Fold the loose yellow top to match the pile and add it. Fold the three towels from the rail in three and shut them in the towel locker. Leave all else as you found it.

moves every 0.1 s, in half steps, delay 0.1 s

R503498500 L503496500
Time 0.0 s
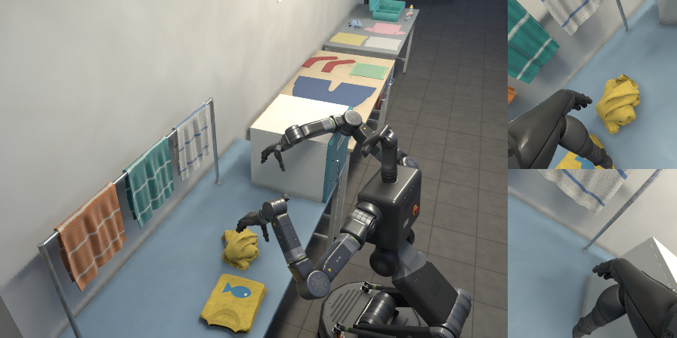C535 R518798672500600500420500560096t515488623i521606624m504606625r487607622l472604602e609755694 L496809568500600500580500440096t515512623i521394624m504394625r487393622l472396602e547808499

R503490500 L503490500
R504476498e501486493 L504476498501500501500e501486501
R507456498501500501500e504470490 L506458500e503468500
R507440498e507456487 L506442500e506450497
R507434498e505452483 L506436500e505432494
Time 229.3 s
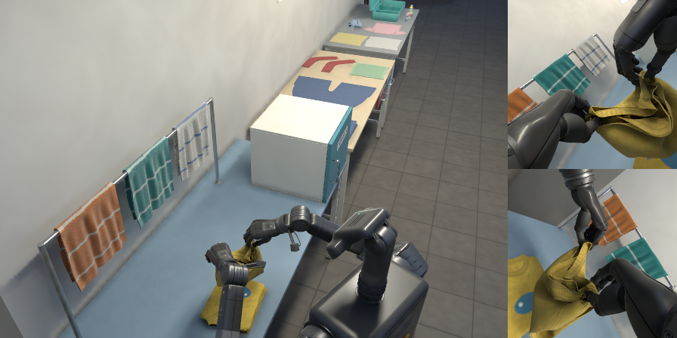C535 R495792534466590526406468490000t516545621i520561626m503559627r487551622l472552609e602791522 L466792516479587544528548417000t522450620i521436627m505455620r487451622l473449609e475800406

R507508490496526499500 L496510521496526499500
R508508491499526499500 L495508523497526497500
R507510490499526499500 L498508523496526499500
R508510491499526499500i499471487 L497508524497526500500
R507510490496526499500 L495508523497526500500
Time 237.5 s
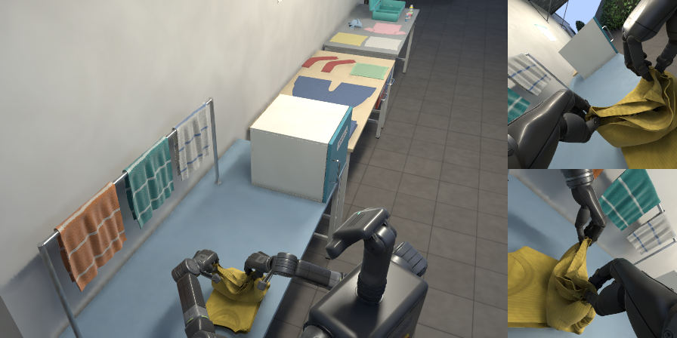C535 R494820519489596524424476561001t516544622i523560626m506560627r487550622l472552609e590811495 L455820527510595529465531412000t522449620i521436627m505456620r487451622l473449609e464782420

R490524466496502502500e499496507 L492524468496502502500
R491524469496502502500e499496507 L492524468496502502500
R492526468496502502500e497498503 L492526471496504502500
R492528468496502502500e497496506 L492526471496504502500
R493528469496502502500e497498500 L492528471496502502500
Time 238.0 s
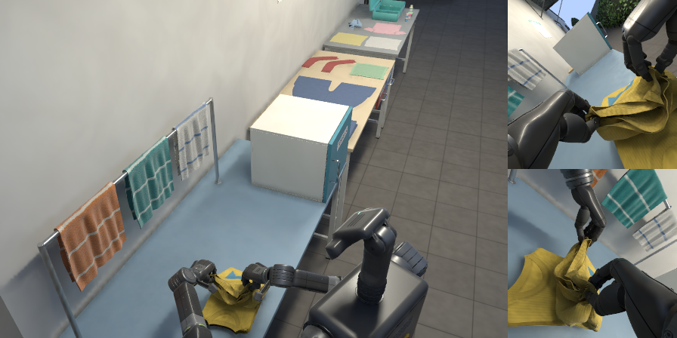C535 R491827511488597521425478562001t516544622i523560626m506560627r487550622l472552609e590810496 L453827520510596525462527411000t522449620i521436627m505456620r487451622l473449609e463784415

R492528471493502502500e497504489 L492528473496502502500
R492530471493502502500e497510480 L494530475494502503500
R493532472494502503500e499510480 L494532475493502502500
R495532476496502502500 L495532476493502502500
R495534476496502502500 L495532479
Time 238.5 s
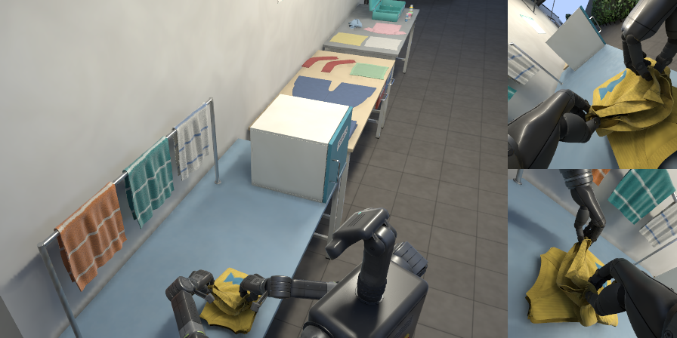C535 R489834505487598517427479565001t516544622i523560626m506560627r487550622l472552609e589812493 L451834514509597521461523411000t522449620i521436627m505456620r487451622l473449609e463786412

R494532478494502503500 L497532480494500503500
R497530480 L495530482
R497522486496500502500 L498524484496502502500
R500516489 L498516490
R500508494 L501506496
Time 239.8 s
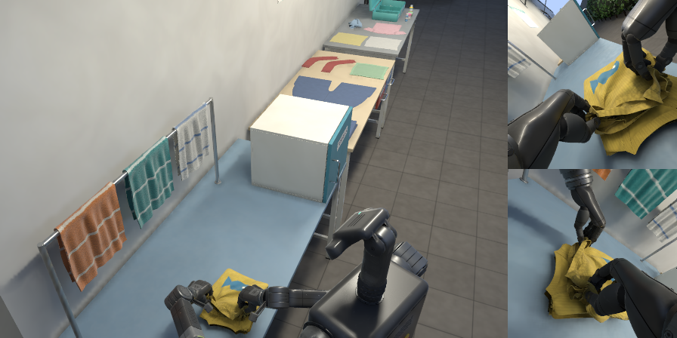C535 R487842500486598513427481566001t516544622i523560626m506560627r487550622l472552609e589813488 L449842509508598517460519410000t522449620i521436627m505456620r487451622l473449609e464787411

hold
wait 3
R503500494 L503498494
R503500491 L502498489500498500500
R504500487499498501500 L504500481500496500500
R502500486499496501500 L504500479500496500500
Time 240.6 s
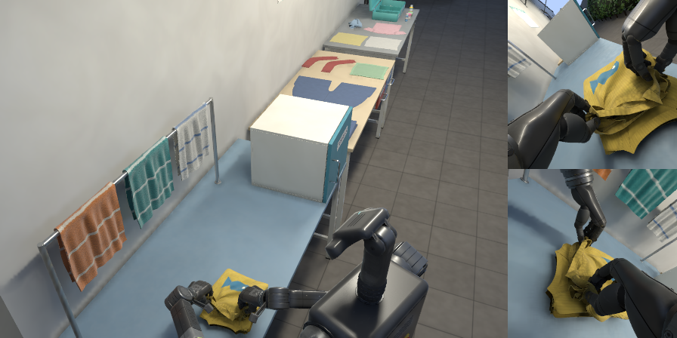C535 R487842499486598513427481566001t516544622i523559626m506560627r487550622l472552609e590814487 L450842508508598517461519410000t522449620i521436627m505456620r487451622l473449609e464788409

R502502483500494500500 L505504477500496500500
R501504484500494500500 L504504479500496500500e493504472
R501508487 L502508483500496500500e494502478
R501510493500496500500 L501510487500496500500
R500512494 L501512493
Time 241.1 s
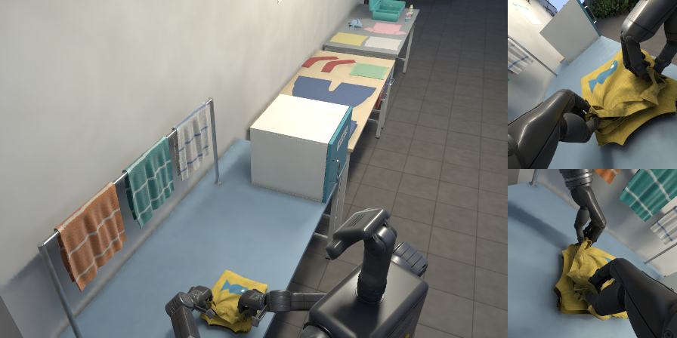C535 R487843496486598513425481563001t516544622i523560626m506560627r487550622l472552609e590814487 L450843504507598518464519409000t522449620i521436627m505456620r487451622l473449609e462789403

R501514496 L501514496
R501514496 L500514497
R503512497 L501512499
R501510499 L501508499
hold
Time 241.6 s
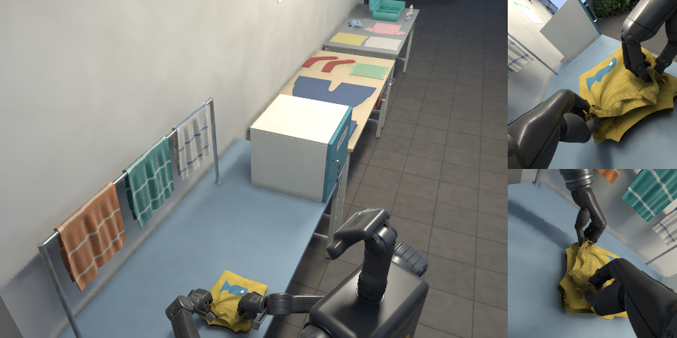C535 R487846495485598513424480562001t516544622i523560626m506560627r487550622l472552609e591814486 L450846503507598518465520409000t522449620i521436627m505456620r487451622l473449609e463790403

hold
R503506500
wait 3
R503504500 L501504499
Rt505535479 L501502499
R503502500t503527486i497478491m498486493r500502500l500501500 L501500499t498479488i498527489m500498501r500498500l500498500
R503498500t500507497i498490496m498493496r500506500l500506500 L501498499t495498499i499516495m500492504r500495500l500495500
R504496498t499492502i498499499m499499498r500511500l500507500 L503496497t492514504i497505498m499485505r500489500l500490500
R504496498t499491503i498498499m500498498r501508500l500506500 L501494496t491514504i494506498m499489504r500494500l500494500
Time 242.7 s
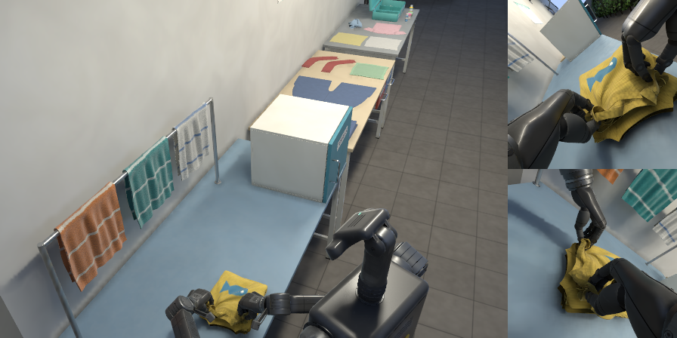C535 R487846495485598513424481562002t516543622i522560626m504560627r487553622l472556609e591814486 L450846503507598518465520409000t521452621i525437627m505451622r487447622l473445609e463790403

R506494497t499486502i499503499m500504498r500509500l501507500 L500494494t494519503i497500498m499486503r500491500l499491500
R506494497t499492501i499502499m500502499r500503500l500504500 L500494494t496511501i498502498m500492502r500498500l500498500
R507494496t500491500i500507500m500507500r500506500l500508500 L500494494t499509500i498496499m500489501r500494500l500494500
R510494495t500499500i500503500m500503501r500502500l500504500 L498494493t501500500i499498499m500494500r500498500l501498500
R511494494t500495500i501507501m500507501r500507500l500508500 L500494492t502503499i500492499m500490499r500493500l500493500
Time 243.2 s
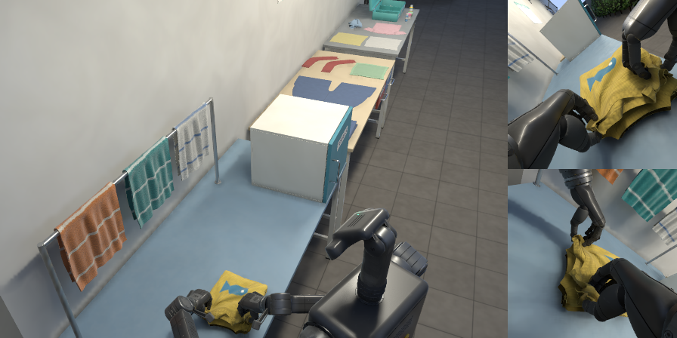C535 R488845494486598513424481562021t515528625i521564625m504564625r487564622l472566609e591815486 L449845502507598518464519408022t513472625i520438625m504434626r487437622l472435609e463790402

R511494494t500499500i500502500m500502500r500503500l500503500 L500494489t502501499m500495499r500497500l500496500
R510496493t500494500i500506500m500506500r500507500l500507500 L500494489t501507500i500489500m501492499r500492500l500492500
R511496491t500499500i500501500m500501500r500501500l500501500 L498496487t500505500i501496501m501500500r500495500l500495500
R512498490t500494500i500506500m500506500r500506500l500506500 L497496486t500506500i501496501m500499500r500493500l500494500
R517498488t500498500i500502500m500502500r500501500l500501500 L495496485t500505500i501497501l500495500
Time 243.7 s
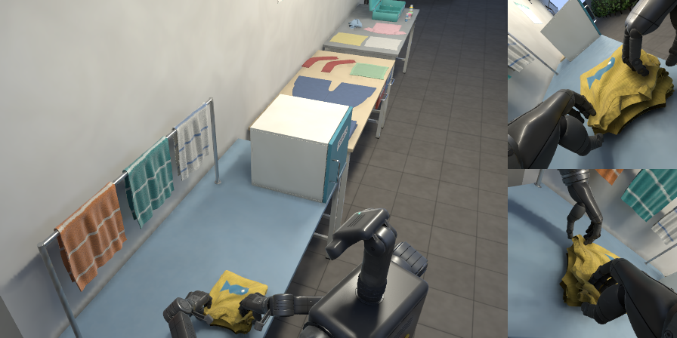C535 R490844492486598513424481562032t514523625i521570626m504570625r487571622l472573609e593815485 L448844499507598518464519409036t515478624i521428625m504426625r487428622l472426609e462790398

R518498487t501495500i500505500m500505500r500505500l500505500e513500501 L495496482m500499500r500496500
R519496485t501499500i500501500m500501500r500501500l500501500 L495496479t500503500i500497500m500498500l500497500
R521496484t500496500i500504500m500504500r500504500l500504500 L492496476r500498500
R522494482t500498500i500502500m500501500r500502500l500501500 L492494476t500502500i500499500
R522490485t500497500i500503500m500502500r500503500l500502500 L494490478m500499500l500499500
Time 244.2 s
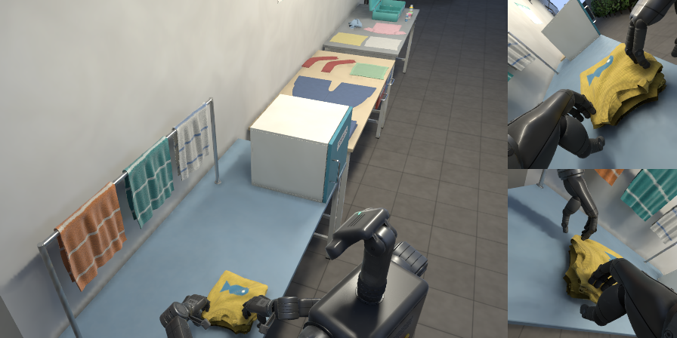C535 R494844489486598513424481562042t515519625i521575626m504575626r487576622l472578609e596816485 L446844494507598518464519409044t515482624i521423625m504424625r487423622l472421609e461790395

R519484485i500501500 L495484479
R517474488 L495472482
R514462491 L497460486
R511452494 L498450490
R507446496 L500444494
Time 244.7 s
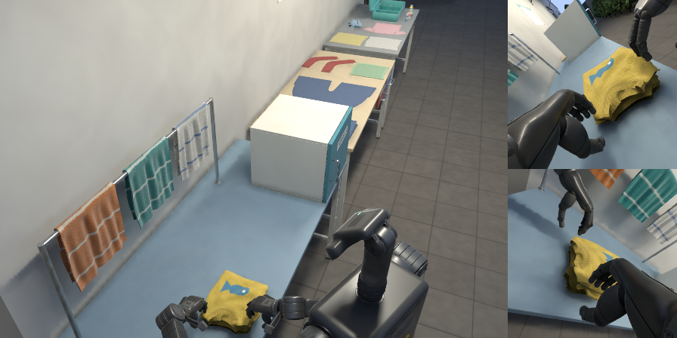C535 R498838486485598513424481562045t515517625i521577626m504576626r487577622l472579609e598816483 L445838490507598518464519409045t515483624i521423625m504423625r487423622l472421609e459789390

R506442497 L500442494
R504442498e478496509 L501444496
R504452498e479494511 L501452499
R503462500 L503462500
R503478500 L503478500
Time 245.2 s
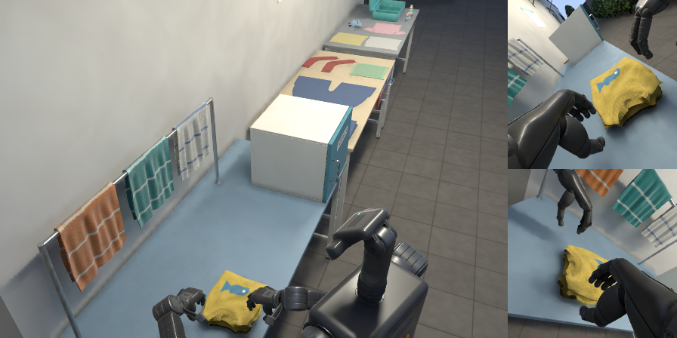C535 R499825486486598513424481562045t515517625i521577626m504577626r487578622l472579609e594815485 L444825489507598518464519409045t515483624i521423625m504423625r487423622l472421609e455784387

L503490500
hold
hold
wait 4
R503498503
hold
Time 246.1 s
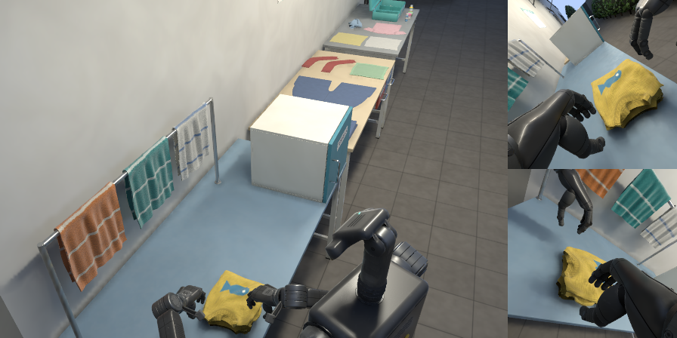C535 R499824486486598513424481562045t515517625i521577626m504577626r487578622l472579609e593815485 L444824489507598518464519409045t515483624i521423625m504423625r487423622l472421609e455784387

hold
hold
B501499501
B505496508
B512492522
R503500503 B522486538
